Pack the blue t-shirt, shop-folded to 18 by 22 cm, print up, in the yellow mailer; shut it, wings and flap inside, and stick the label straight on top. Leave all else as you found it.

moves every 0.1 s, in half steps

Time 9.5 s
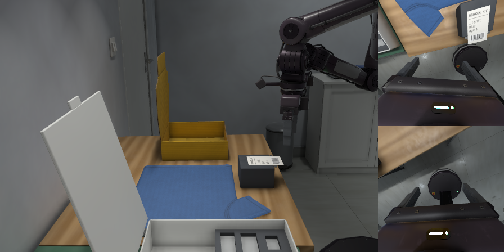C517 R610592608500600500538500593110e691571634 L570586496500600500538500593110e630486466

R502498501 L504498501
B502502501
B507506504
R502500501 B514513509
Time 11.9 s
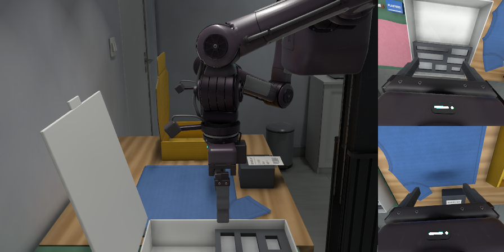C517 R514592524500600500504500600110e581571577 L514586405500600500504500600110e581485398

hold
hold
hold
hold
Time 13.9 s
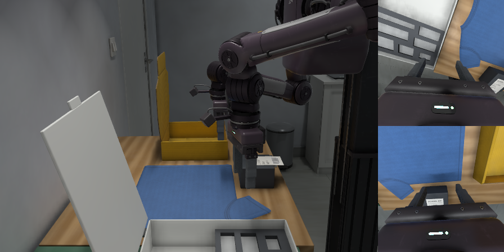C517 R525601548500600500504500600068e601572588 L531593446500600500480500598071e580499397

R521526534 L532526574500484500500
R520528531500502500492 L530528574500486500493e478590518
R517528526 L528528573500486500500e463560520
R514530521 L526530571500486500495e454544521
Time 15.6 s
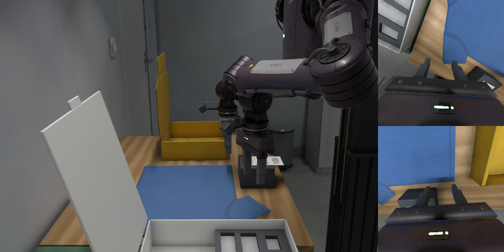C517 R532617558500600500505500600054e615568594 L541605473500600501462499593055e567526405

hold
hold
hold
R502506501 L503512509
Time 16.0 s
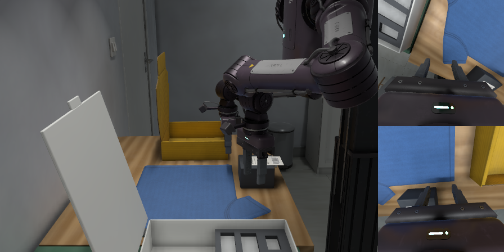C517 R532617558500600500505500600054e615568594 L541606473500600500462499593055e567526405

R503514503499500502497 L507524519500498500497e502532513
R505522506 L510534528500494500500e508550523
R505526506 L512542535500494500500e510558528
R505528504500500500497 L512546537499494502500e511558533
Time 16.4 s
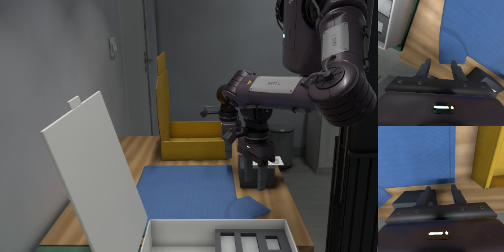C517 R533623558500600500505500600050e616568594 L543615479500600501459499591052e568535410

R505528504 L514546538499492502497e508552534
R505528504 L514546538500492500500e497536530
R505528504500500500497 L514546538500494500500e490526526
R505526504 L512544535500494500500
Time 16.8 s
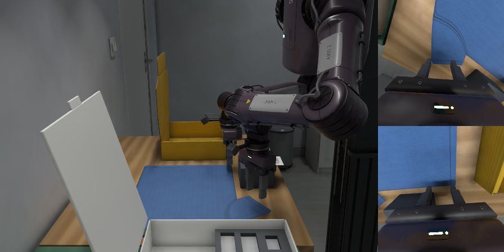C517 R534629559500600500505500600047e617568594 L545625487500600500454500589049e568545417

R505524506 L513542533500494500497
R503520503 L510536528
R504518501 L509530524500496500500
R503514503 L507522519
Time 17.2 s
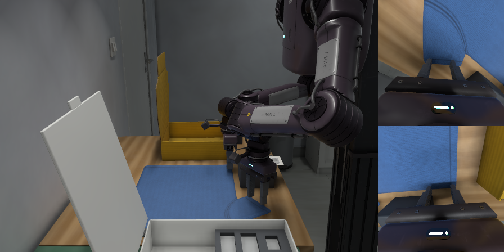C517 R534634560500600500505500600047e617568594 L547633493501600500451500587046e569550422

R503510503 L507516512499498502500
L504508507
hold
hold
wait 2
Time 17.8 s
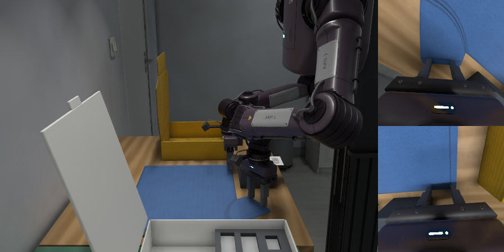C517 R534635560500600500505500600047e617568594 L548635494500600500450500587046e569551423

hold
L500498500
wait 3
R502500501 L502500501
R502502501 L502502501
L502504501
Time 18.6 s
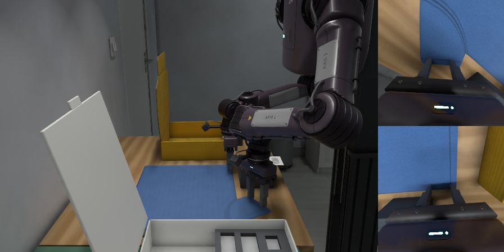C517 R534635560500600500505500600047e617568594 L547635494500600500450500587046e569551423

R500502500 L502504501
L502504501
R502502501 L502504501
R502502501 L502504501
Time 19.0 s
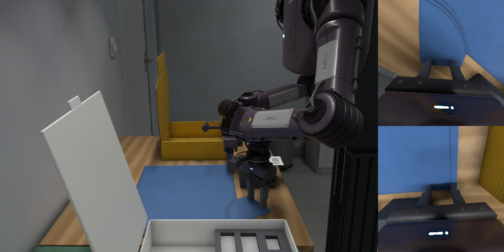C517 R534636560500600500505500600047e617568594 L547636494500600500450500587046e569551423

R502504501 L502504501
R502504501 L502504501
R502504501 L502504501
L502504501
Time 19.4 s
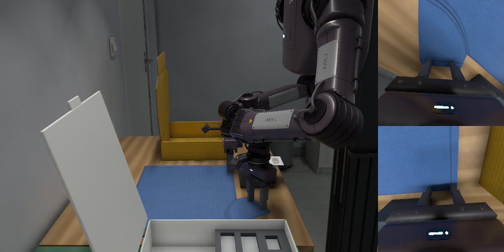C517 R534637560500600500505500600047e617568594 L547637494500600500450500587046e570551423

L502504501
R502502501500498500492 L502504501500500500493
R502504501
R501504502500500500492
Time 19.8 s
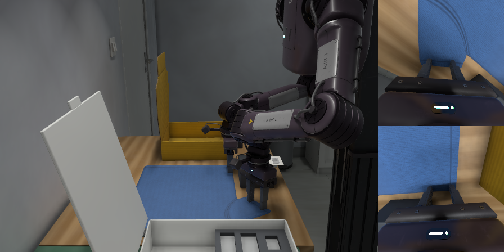C517 R534637560500600500504500600039e617568594 L547637494500600500450500587044e570551423

L502502501500500500504
R502502501
hold
R502502501500500500497 L500504500500500500497
R502504501
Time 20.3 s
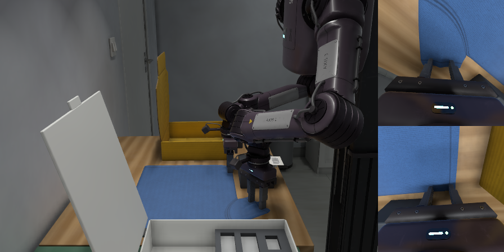C517 R534637560500600500505500600039e617568594 L547637494500600500450500587040e570551423

hold
L502502501
hold
L502504501
R502502501500500500496 L502504501500500500495
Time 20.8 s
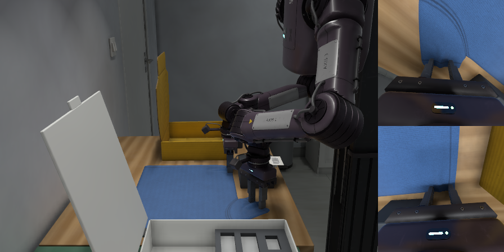C517 R534637560500600500505500600036e617568594 L547637494500600500450500587037e570551423

hold
L502502501
R502504501
R502504501500500500495 L502502501500500500496
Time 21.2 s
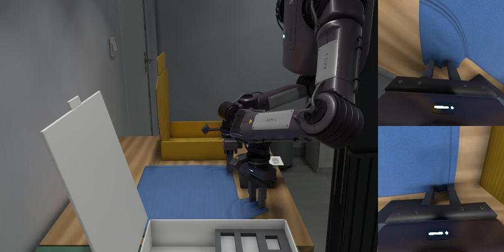C517 R534637560500600500505500600028e617568594 L548637494500600500451500587028e570551423

hold
L500504500
R504504501
R504504501500500500496 L502502501500498500496
hold
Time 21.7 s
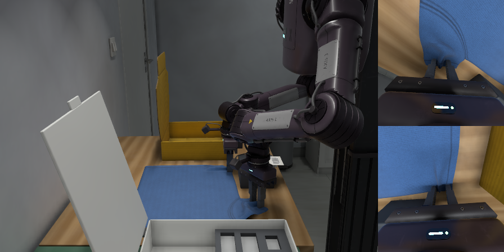C517 R534637560499600500505500600024e616568595 L547637494500600500450500587024e570551423

L502504501
hold
R504506501498500499495 L502504501500500500495
hold
R504504501 L501502498
